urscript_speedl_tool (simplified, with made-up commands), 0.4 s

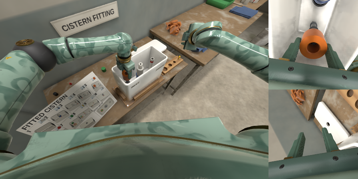R 296 322 510, 9 56 82, -5 83 -56, 41. L -49 452 353, 0 100 0, 63 0 -78, 57. Base. Camera 694, 0 88 47, 100 0 0

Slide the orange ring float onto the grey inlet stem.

right: speedl(in_tool([0.000, 0.000, 0.000, 0.00, 0.00, 0.00]), a=5)
right: rq_move(160)
left: speedl(in_tool([0.001, 0.002, 0.097, 0.00, 0.00, 0.00]), a=5)
left: rq_move(147)
set_base([0.000, 0.000, 0.000])
